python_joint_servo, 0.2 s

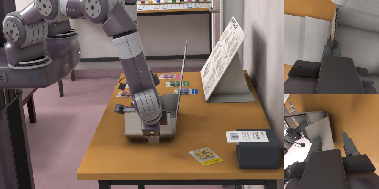R joints 28 61 17 85 51 57 -72, 431 -222 78, 1 73 -68, 0 -68 -73, 58. L joints -16 32 57 91 15 -24 1, 424 107 31, 42 -1 -91, -1 -100 1, 7. Torso joints 776. Base. Camera 550 -1542 652, -11 94 -33, 99 9 -5
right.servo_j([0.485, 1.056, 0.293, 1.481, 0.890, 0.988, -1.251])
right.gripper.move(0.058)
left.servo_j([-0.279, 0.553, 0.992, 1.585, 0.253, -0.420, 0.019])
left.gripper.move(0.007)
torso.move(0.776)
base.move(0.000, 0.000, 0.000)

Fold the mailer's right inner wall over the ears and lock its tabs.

right.servo_j([0.377, 1.021, 0.338, 1.538, 1.018, 0.934, -1.294])
left.servo_j([-0.289, 0.581, 0.988, 1.568, 0.294, -0.433, -0.007])
left.gripper.move(0.000)
